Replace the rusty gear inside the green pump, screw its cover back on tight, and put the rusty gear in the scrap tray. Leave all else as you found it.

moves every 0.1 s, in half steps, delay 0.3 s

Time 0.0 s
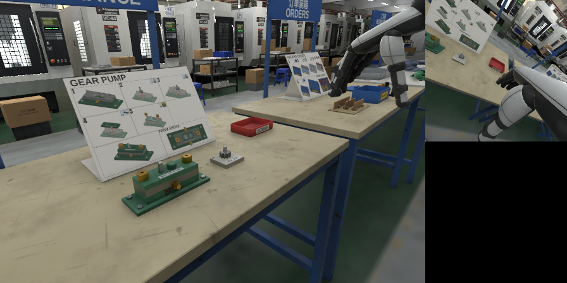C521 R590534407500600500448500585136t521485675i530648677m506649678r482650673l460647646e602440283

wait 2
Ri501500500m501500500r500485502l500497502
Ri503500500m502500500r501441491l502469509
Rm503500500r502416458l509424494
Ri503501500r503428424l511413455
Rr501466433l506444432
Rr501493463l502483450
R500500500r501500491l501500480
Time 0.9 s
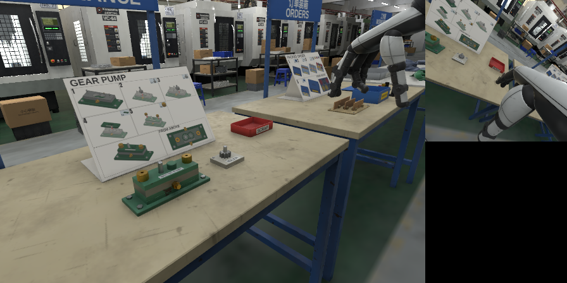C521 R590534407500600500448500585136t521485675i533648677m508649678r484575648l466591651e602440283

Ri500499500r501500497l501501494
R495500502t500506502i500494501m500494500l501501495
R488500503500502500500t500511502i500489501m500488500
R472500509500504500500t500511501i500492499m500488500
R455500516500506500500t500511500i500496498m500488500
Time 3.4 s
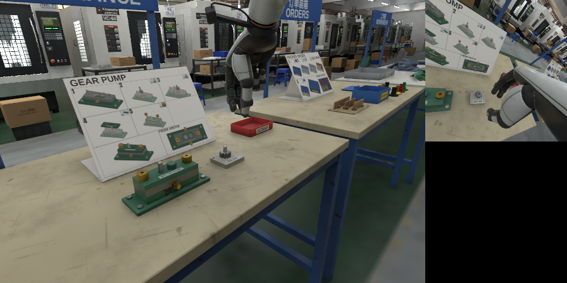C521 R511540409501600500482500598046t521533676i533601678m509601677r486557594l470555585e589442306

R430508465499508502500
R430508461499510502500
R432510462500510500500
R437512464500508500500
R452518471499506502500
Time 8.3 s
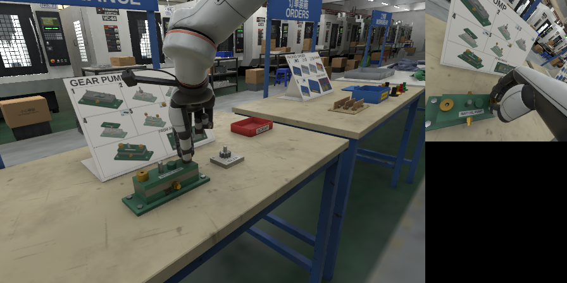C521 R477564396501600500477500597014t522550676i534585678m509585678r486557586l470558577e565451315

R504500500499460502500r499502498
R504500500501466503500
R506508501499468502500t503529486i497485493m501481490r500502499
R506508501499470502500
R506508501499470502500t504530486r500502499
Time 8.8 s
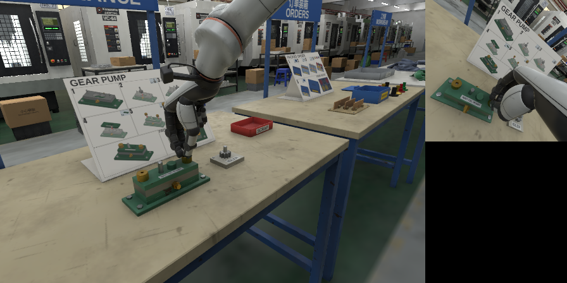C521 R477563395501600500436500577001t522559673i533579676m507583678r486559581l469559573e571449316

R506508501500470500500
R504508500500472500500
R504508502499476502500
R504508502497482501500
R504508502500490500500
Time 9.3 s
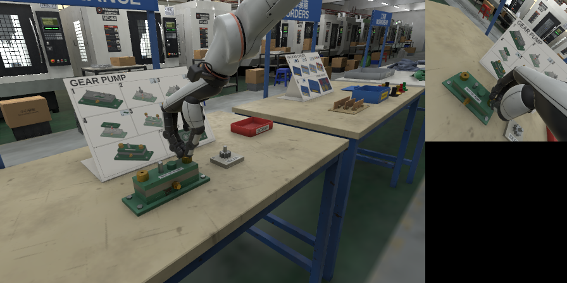C521 R477563396501600501417500556000t523559673i534578676m508584678r486561580l469559572e573449319

R504508500500496500500
hold
hold
Rt503529486i496485494
Rt501516493i497494497m500489493r500499502l501499502
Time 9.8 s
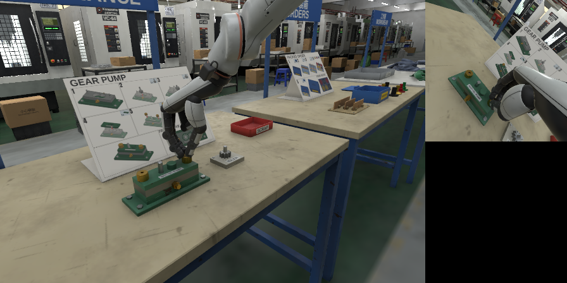C521 R477563396500600500411500546000t523559673i534579676m508584678r486561580l469559572e573450321

Rt499492501i499508500m500504498r500498506l501497508
Rt498478504i501517502m501513500r500497508l500498508
Rt498474504i501519502m500514501l500498506
R503508499t498471505i500515502
Ri499505500m500503500r500500503l501500502
Rt500498500i499500500r500500503l501500502
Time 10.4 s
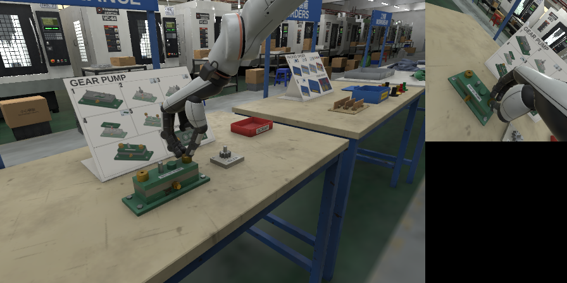C521 R477563396500600500411500546015t523554673i534590677m509591677r486558587l469557580e573450321

Rt500504500i500498500r500500503l501500502
R503498499500502500500t500506499r500500503l500500502
R502498501500506500500l500500502
R498498504500514500500r500499502
R496498505500520500500
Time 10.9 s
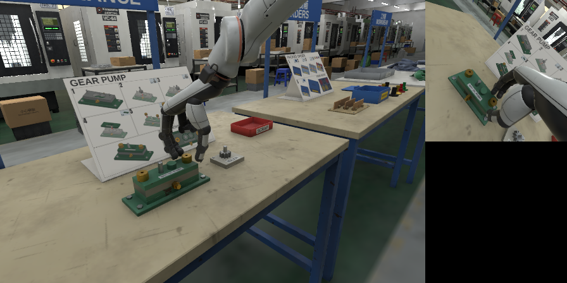C521 R477564396500600500411500546043t521533677i534598678m509598678r486558591l470556583e573450321

R495498506502526501500
R492498507502528501500
R493498506500526500500
R495498506501522498500
R496496505503516499500
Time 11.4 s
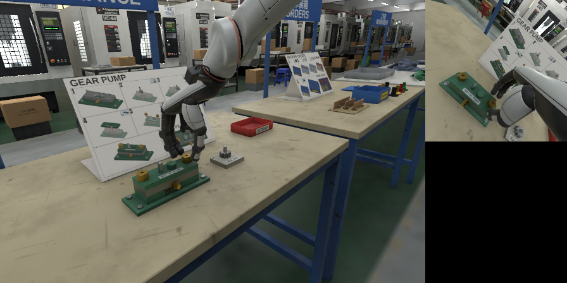C521 R476564397500600500421500561040t521536676i534597678m509598678r486557593l469556585e572450320

R496496503502510501500t501502500
Rt502504500
Rt502505500
R501498498502500501500t503507500
hold
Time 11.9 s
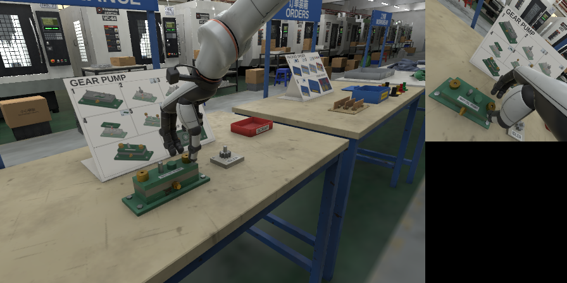C521 R475564399500600499432501573045t520532677i534597678m509598678r486557593l469556585e570451319

Rt503508499
Rt504508499
Rt504509499
hold
Rt504509498
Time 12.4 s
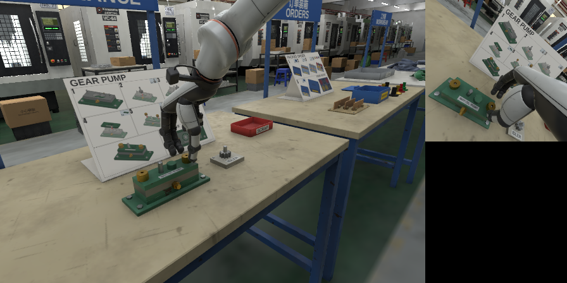C521 R475564399500600500432500573044t520533677i534597678m509598678r486557593l469556585e570450319

Rt504510498
hold
Rt503510498
Rt503511498
hold
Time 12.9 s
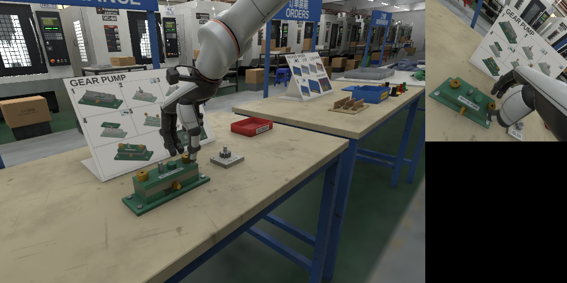C521 R475564398500600500432500573043t522534677i534597678m509598678r486557593l469556585e570450319

R501498512
R506500529t502511498
R501502540t501513498
R487502542t499516497
R470498530t502517497
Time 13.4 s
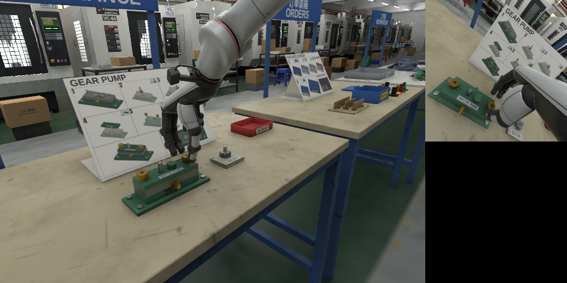C521 R475564400500600499432501573044t525532677i534597678m509598678r486557593l469556585e570451319

R461496504
R464498483t500498500
R475496468t499491502
R494498462t498490502
R513498462
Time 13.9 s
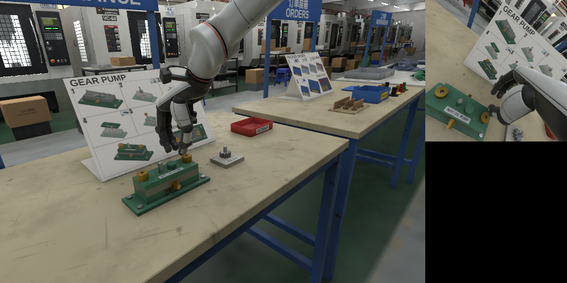C521 R469565406500600499432501573029t523547674i534597678m509598678r486557593l469556585e566455324

R532498475t499493501
R545498494t498491501
R543500516t495490501
R535502534t491492501
R517500543t489499500
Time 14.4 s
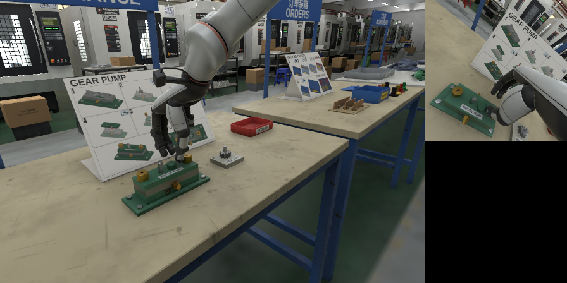C521 R470564398499600500432499573035t527541676i534597678m509598678r486557593l469556585e567452320

R494498541t492505500
R475498526t497507500
R463498505t500506500
R464496483t503506499
R476498467t505503500
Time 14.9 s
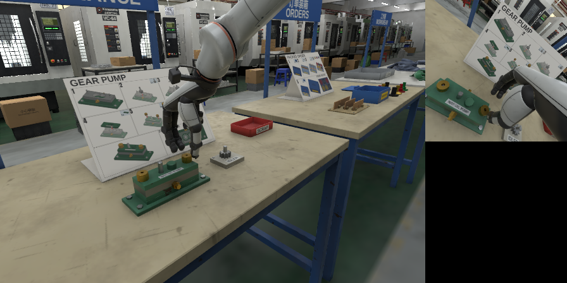C521 R474565406500600500432500573046t516530677i534597678m509598678r486557593l469556585e568453323

R491498458t511501500
R513498458500502500500t510495502
R533500471t507491502
R544500492t503486503
R544502514t498487502
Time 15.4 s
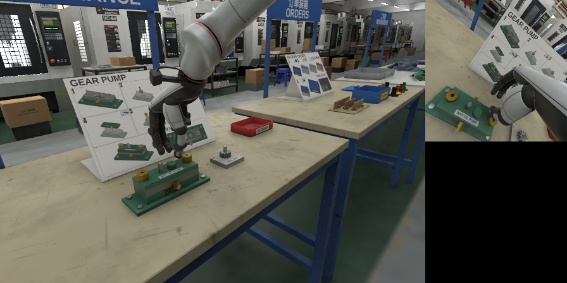C521 R467564401500600500432500573030t519546674i534597678m509598678r486557593l469556585e565454322

R536502532t493490501
R518500542t490497500
R494498541t491504499
R474498528t494509499
R462496506t499511498
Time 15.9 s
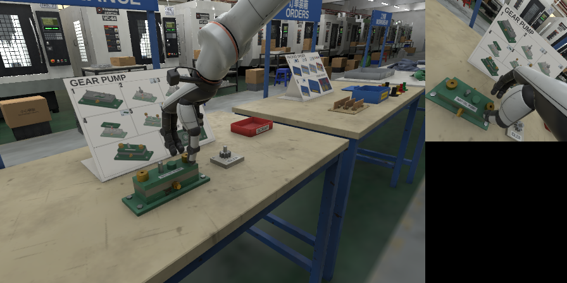C521 R475565402500600500432500573051t526525678i534597678m509598678r486557593l469556585e569451320

R463496485t503511499
R472496465t508509499
R490498456t511504501
R513498458t511497501
R532500473t506493502
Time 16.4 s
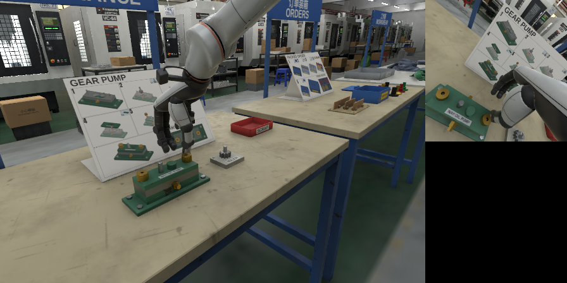C521 R468565405500600500431500573037t512539675i534597678m509598678r486557593l469556585e565455324

R544502492t502489502
R541502506t498489502
R525502507t493490502
R513500506t490495501
R505498503t491499500
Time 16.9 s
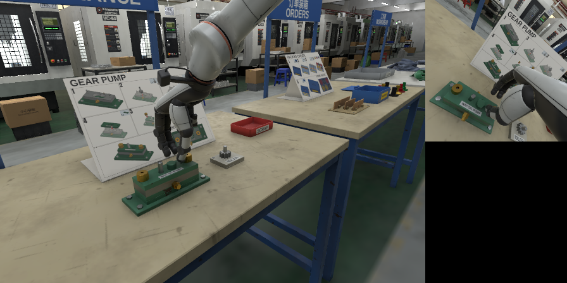C521 R472564398500600500432500573037t531539676i534597678m509598678r486557593l469556585e568451319

Rt492502499
Rt495504499
Rt497505499
Rt498507499
Rt499508499
